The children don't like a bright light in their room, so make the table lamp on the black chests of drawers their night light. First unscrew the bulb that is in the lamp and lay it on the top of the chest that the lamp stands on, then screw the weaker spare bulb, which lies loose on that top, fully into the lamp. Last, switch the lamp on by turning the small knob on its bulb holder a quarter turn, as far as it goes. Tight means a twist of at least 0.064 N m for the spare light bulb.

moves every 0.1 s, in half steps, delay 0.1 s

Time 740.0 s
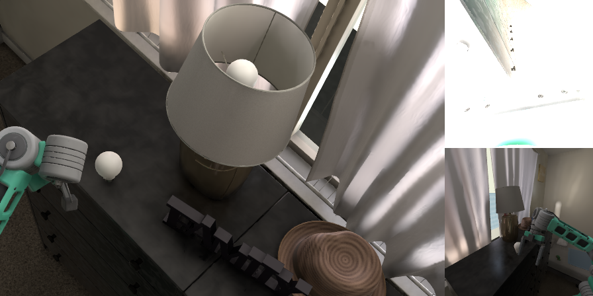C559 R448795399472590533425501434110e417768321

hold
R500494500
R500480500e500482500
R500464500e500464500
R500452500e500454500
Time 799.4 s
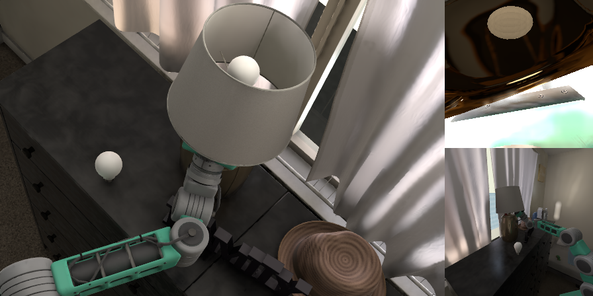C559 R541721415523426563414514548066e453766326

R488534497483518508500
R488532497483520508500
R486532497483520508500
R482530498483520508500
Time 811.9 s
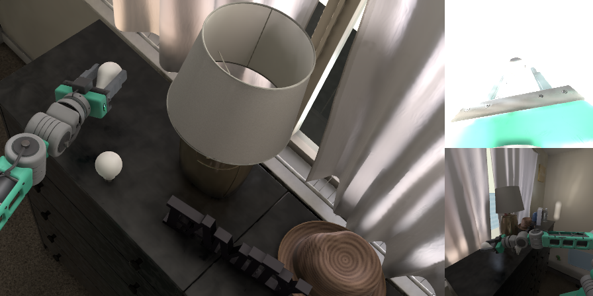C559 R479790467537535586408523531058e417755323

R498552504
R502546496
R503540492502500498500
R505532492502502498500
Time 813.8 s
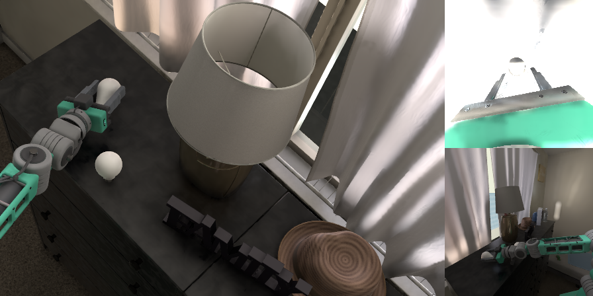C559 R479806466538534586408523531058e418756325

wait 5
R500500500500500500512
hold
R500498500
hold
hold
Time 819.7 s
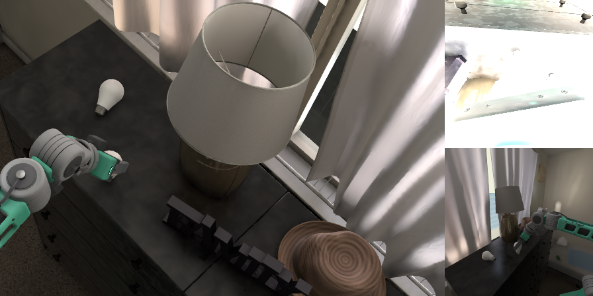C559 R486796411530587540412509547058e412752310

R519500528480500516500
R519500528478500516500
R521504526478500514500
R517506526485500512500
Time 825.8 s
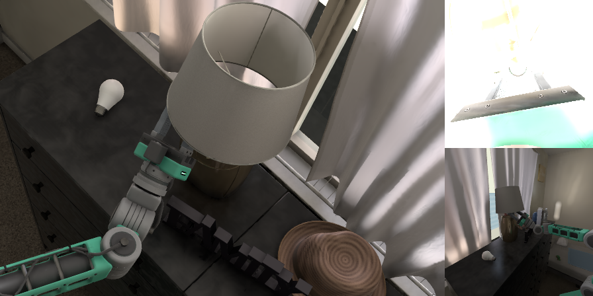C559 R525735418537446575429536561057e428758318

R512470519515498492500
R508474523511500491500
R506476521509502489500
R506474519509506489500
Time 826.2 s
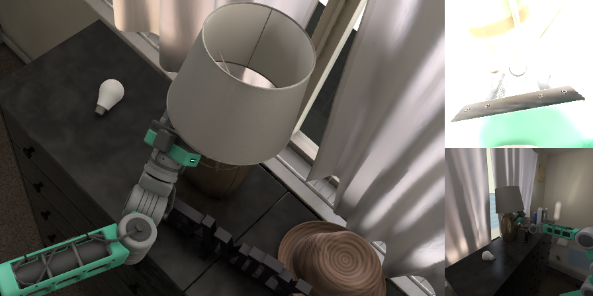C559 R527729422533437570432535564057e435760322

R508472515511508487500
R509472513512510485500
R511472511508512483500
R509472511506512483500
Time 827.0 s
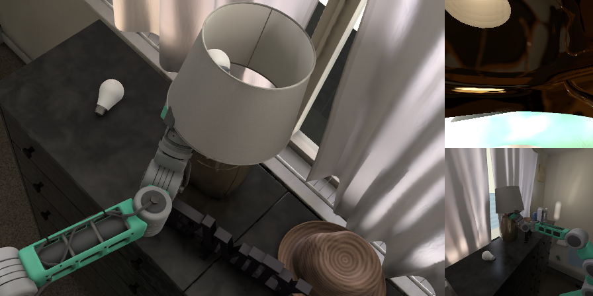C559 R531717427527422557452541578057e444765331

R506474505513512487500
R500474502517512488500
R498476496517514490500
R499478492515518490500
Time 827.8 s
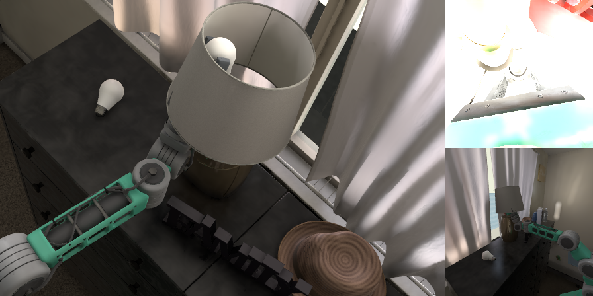C559 R532708424525409533477528593057e447769339

R510488477519512506500
R516492482517512512500
R522494486512516515500
R525496491508520517500
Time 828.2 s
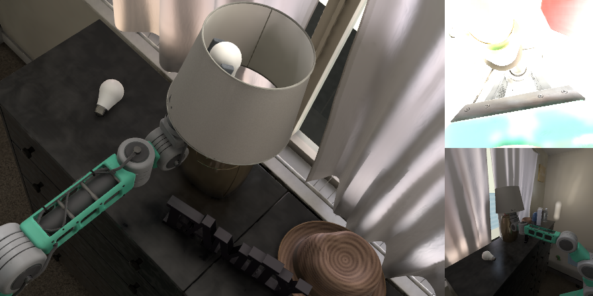C559 R534706421531408522484517597057e445769342

R527498495508522517500
R524498497507522515500
R523498494507522515500
R521498490509520513500
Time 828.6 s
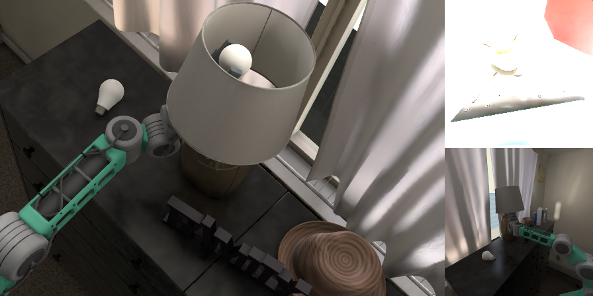C559 R540705419545411510500511599057e444774351

R515502488507520511500
R513504487503518508500
R507500489
R502500496502504502500
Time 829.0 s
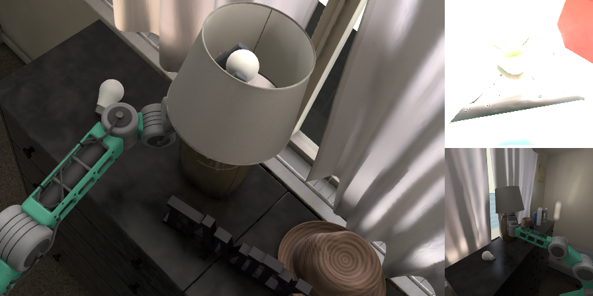C559 R542705417550414502511508599057e445778355

hold
hold
hold
R502502500
R502506500500502502500
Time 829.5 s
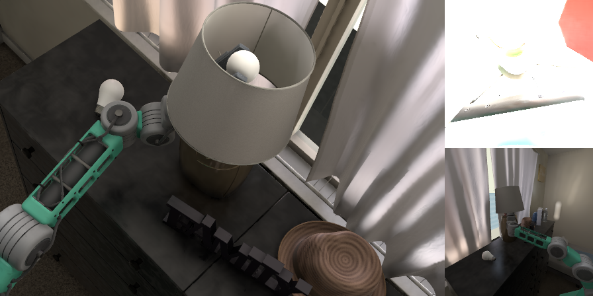C559 R542705417551414501511508599057e445778356

R502508500500504504500
R502508500500504504500
R504510502498504504500
R504512502497506506500
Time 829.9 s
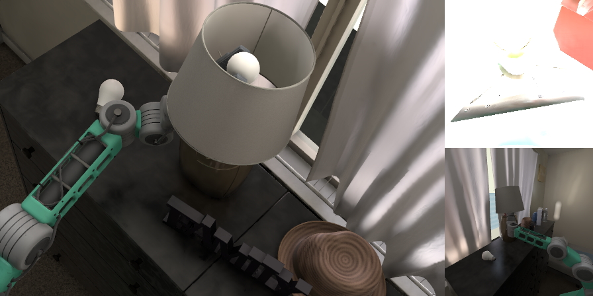C559 R543707417552415500513508599057e445779356

R502510502498506504500
R500508502498504502500
R502504502498502502500
R500500500
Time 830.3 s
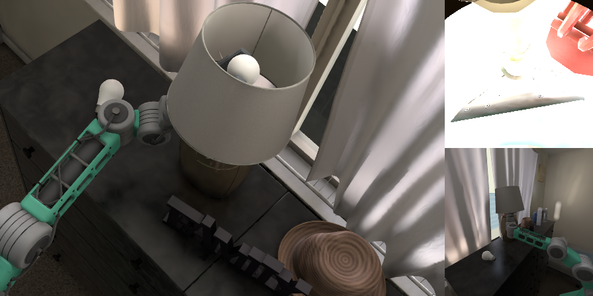C559 R543709417555416500517511598057e445779357

hold
hold
R500500500500500500510
hold
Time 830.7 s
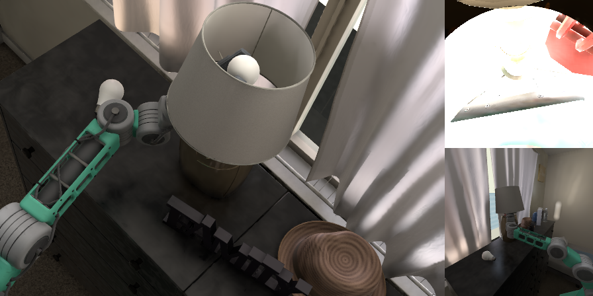C559 R543709417555417500517511598057e445779357

hold
hold
hold
hold
R498500500
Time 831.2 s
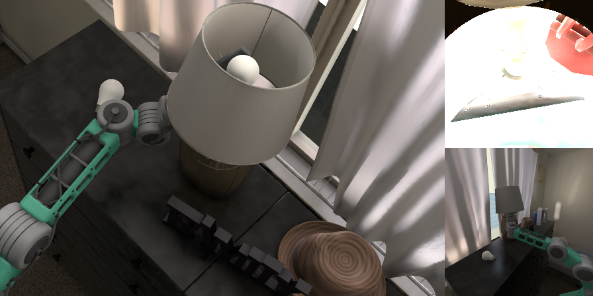C559 R543709417555417500517511598067e445779357

R490502501499494494500
R480504502497486488500
R474506501497480486500
R469506505498478484500
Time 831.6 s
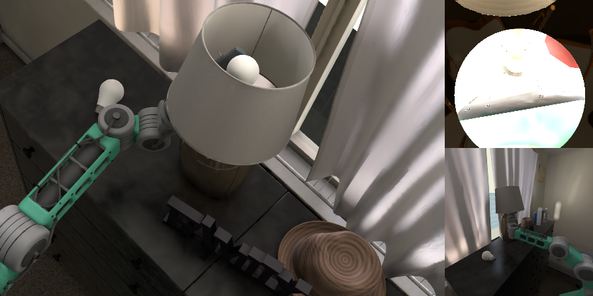C559 R540710418549413506509511599067e443776353

R473504507498476484500
R479500508495476485500
R481496510493476487500
R483494510489478487500
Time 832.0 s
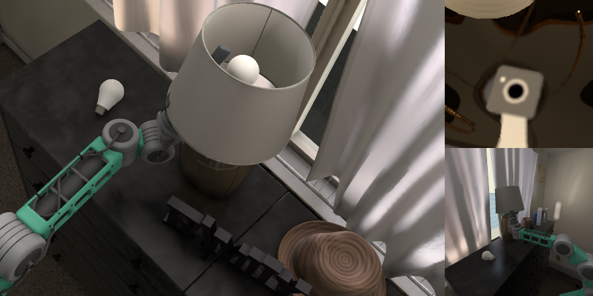C559 R535710419538409516493514599067e443772347

R484496514485480488500
R486500515485482488497
R484502514483484488500
R486506515483488490482
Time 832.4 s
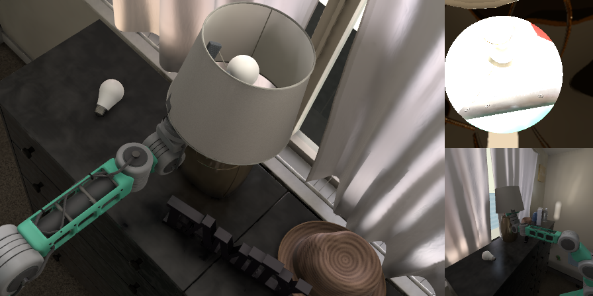C559 R532710422528408529482524595067e445767339

R489502509485490490500
R491500509489492493469
R495502508492492495500
R495502506494492495482
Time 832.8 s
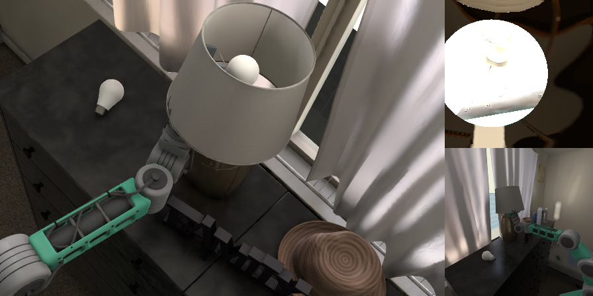C559 R530711424522410537477532592039e448768337

R497500506494490497500
R501502506492490499500
R499506506489486505500
R500512504489482511500
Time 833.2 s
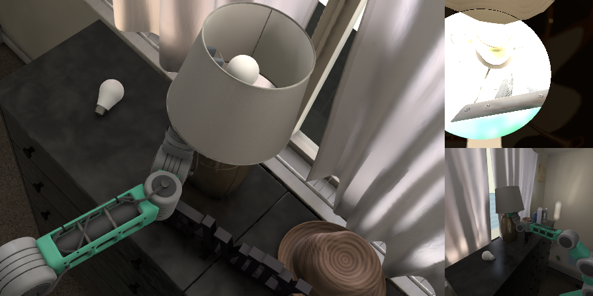C559 R530712425520412543469536588030e450769336

R498516500489480513500
R498522498488480515500
R500526498490480519500
R498524498492480519500
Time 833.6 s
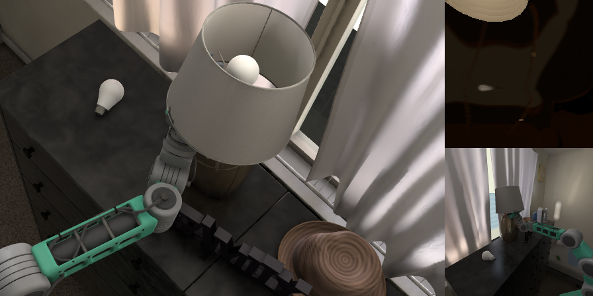C559 R530715425522417552455539581030e448767333

R496526500492482519500
R498528500492484521500
R498526498492484521500
R498528496490486521500
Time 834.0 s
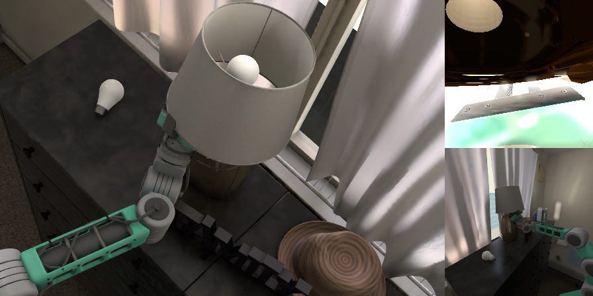C559 R529722424527425560438534570030e443763328

R499532494488488523500
R497532492488490523500
R497532490490492521500
R501534486490496521500
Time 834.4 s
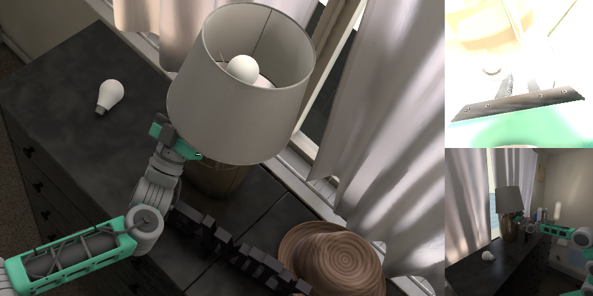C559 R529729423533435569427529562030e437760323

R502532482490500519500
R502526478492502517512
R508522479494504515500
R512516481497506512527
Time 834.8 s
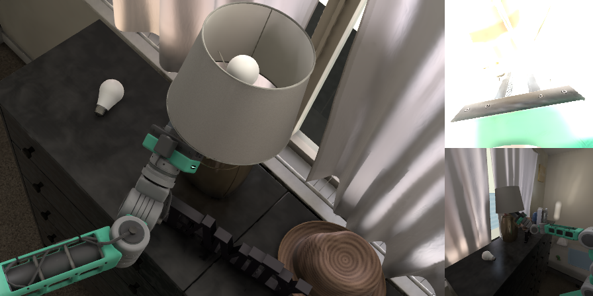C559 R530735418542444572425523562030e429757319

R514508483499506508500
R516504484501506506529
R520496486504504502500
R521490490506500501500
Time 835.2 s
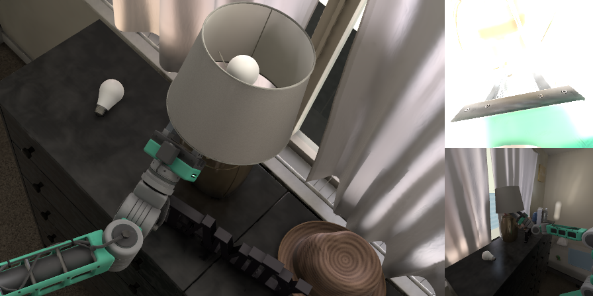C559 R533735415546445570426519564065e428756318

R524484497508494499500
R524478501510488497500
R520474500513484493500
R518472502513480491500
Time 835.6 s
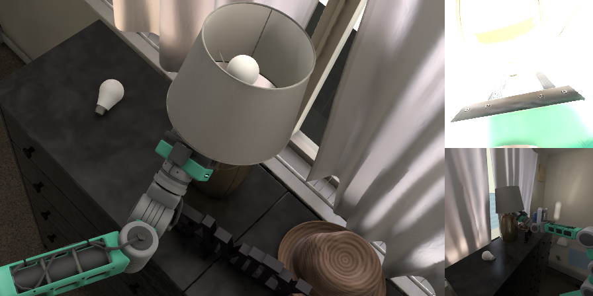C559 R537731414540439569422516560067e436759321

R516470504515480490500
R514468503517480490500
R510466503517480492500
R510464503517482492500
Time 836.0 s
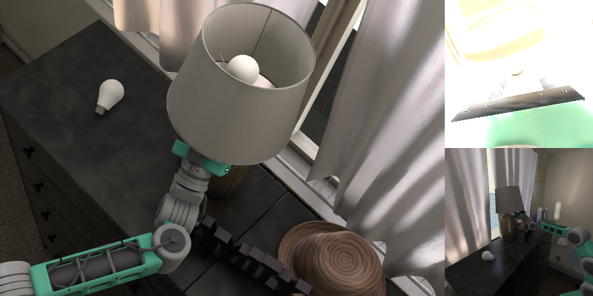C559 R541724415526430566414515549067e450766325

R506466503517484494500
R506466503519486494500
R506464503517490494500
R506464505517492496500
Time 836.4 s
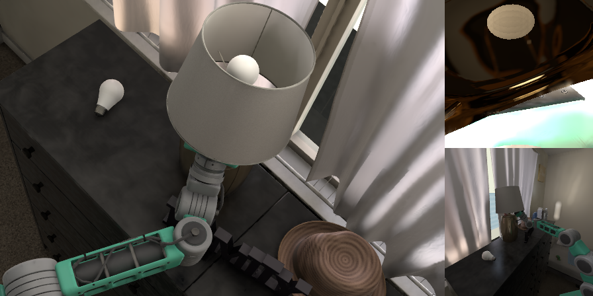C559 R542717416516421559410514542067e460773329

R504466504514494497500
R503470506512496497500
R502480504508498497500
hold
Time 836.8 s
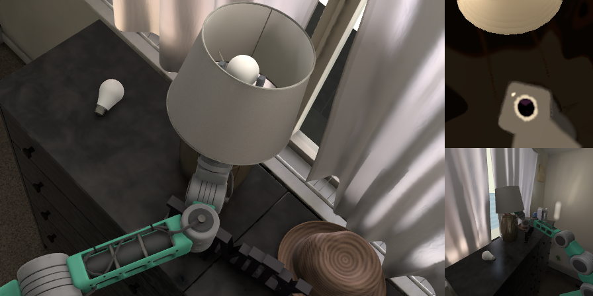C559 R543711417512416553409512540067e463776332

R500496500502500500500
R500498500
R500500500500500500489
hold
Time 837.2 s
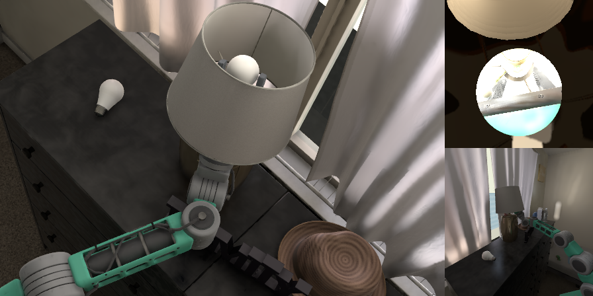C559 R543711417512416552409512540067e464777333

hold
hold
hold
hold
R502500500500508500500
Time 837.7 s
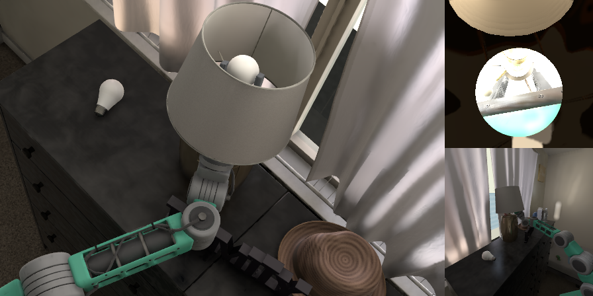C559 R543710417512416552409512540058e464777333

R504500500500518500500
R504500500500532500500
R504500498500544500500
R502502500500552500500
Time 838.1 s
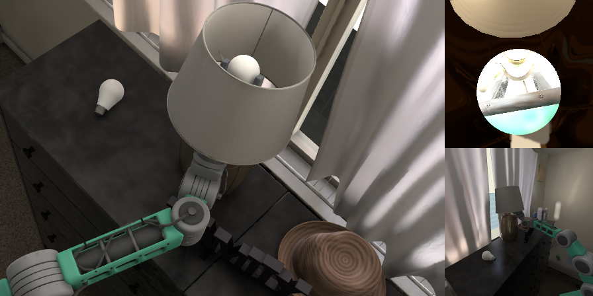C559 R543710417522415549420512558058e456770332

R502502500500558502500
R502502500500556502500
R502502500500550502508
R502502500502538500500
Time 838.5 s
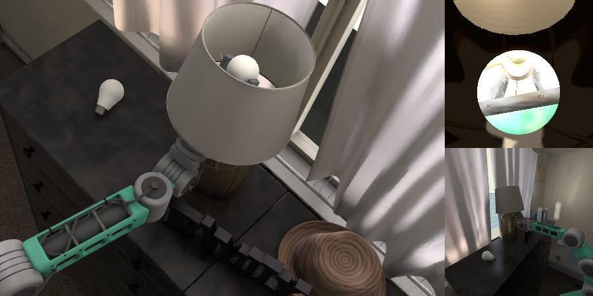C559 R543711417539416537449513585058e444764334

R502502500502522500500
R502502500502500502500
R502502500500478502500
R500496500500456500500
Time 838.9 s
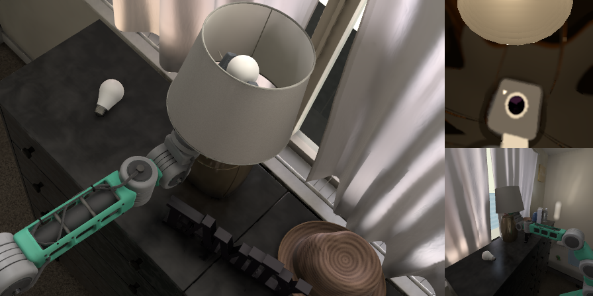C559 R543711417541416535451512586066e443764335

R500498498500440500500
R500498498500430500500
R498498498500430498490
R498500498500444498500
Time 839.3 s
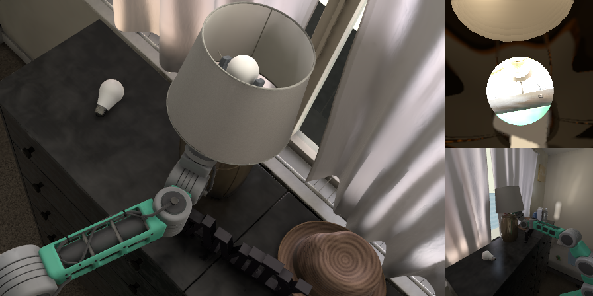C559 R543711417522416549418511556066e456771332

R498502498498462498500
R496498498498486498500
R500498498500510498500
R500500500502530500500
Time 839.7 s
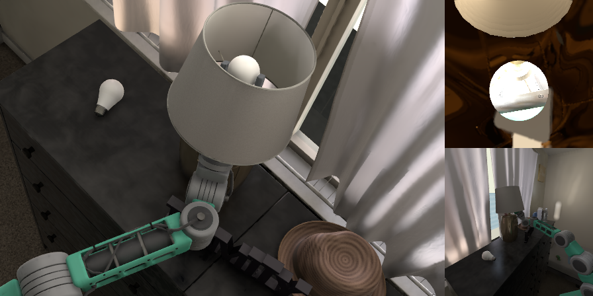C559 R543711417514416552411512543058e463776332

R502498498500544500500
R502498498500552500497
R502500498500558500500
R500500500500556500500
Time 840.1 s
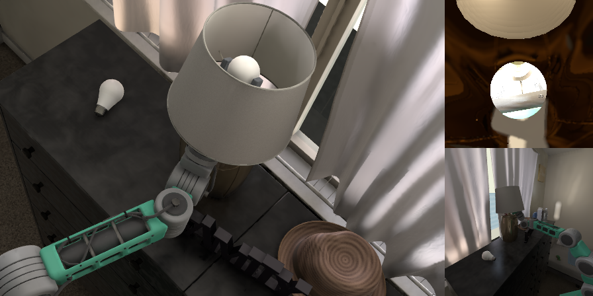C559 R543711417532416543433513574058e449766332

R500500500502550502508
R500500500502538502500
R500500500502522500500
R500500500502500500500
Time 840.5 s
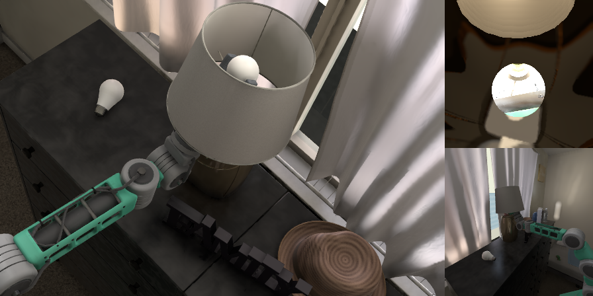C559 R543711417543416533457513589060e442764336

R500500500502478502500
R502498500500456502500
R502498500500438500500
R500500498500430498500
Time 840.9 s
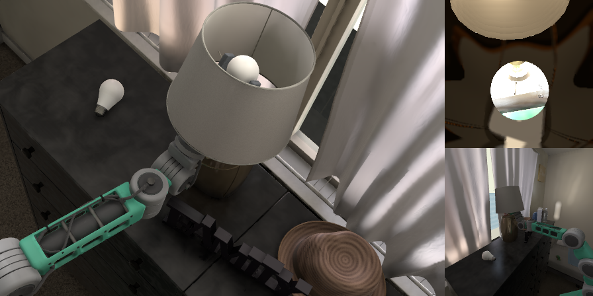C559 R543711417533416543434511574066e448766333

R498500498500432498490
R496500498498444498500
R498502498498462498500
R500500498500488498500
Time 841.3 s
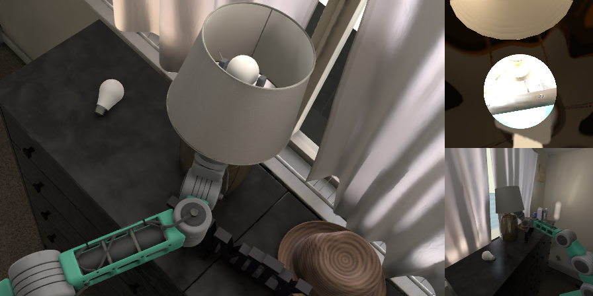C559 R543711417516416552412511545063e459773332

R502500498500510500500
R500500498500530500500
R502500498500544500497
R502500498500552500500
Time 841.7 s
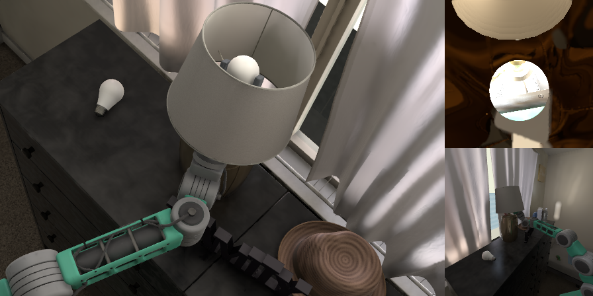C559 R543711417523416549420512558058e455770332

R502500498500556500500
R502500498500556500500
R500500500500552500508
R500500500500538500500
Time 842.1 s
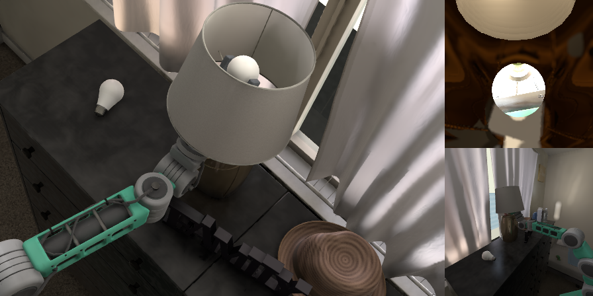C559 R543711417540416537449513585058e444764334

R500500498502522502500
R500500498502500502500
R500500502500480500500
R502500500500456500500
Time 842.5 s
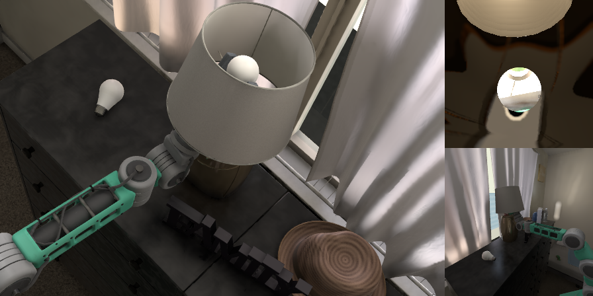C559 R543711417541416535451512586066e443764335

R502500500500438500500
R500498498500430500500
R498500498500432498490
R496500498498444498500
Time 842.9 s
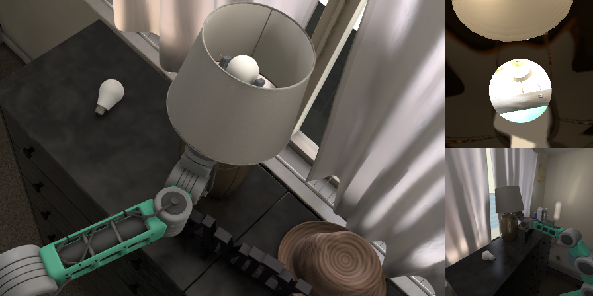C559 R543711417522416549418511556066e456770332

R498502498498462498500
R496498498500488498500
R500500500500510498500
R500498500500530500500
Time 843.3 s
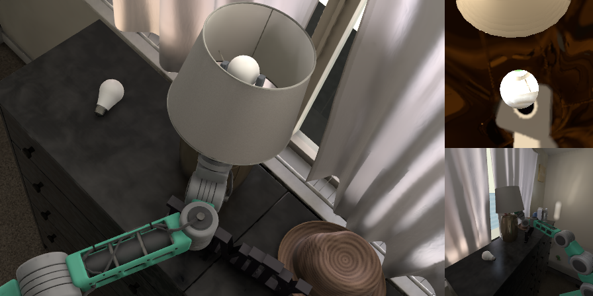C559 R543711417515416552412512545058e461775332

R504498498500544500500
R502500500500554500500
R502500500500558500497
R500500500500556500500
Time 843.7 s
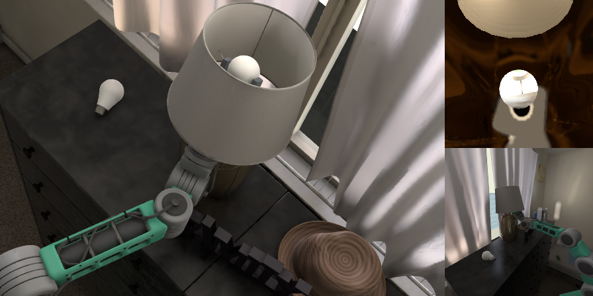C559 R543711417532416544433513574058e448766332

R500500500502550500500
R502500500502538502500
R500500500502524502500
R500500500502512502500
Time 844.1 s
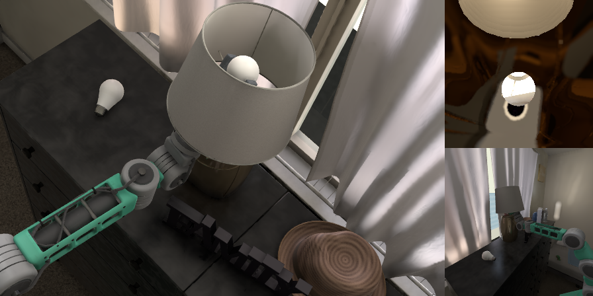C559 R543711417543416533457513589058e442763335

hold
hold
R502500498502488500508
R502500498502474500500
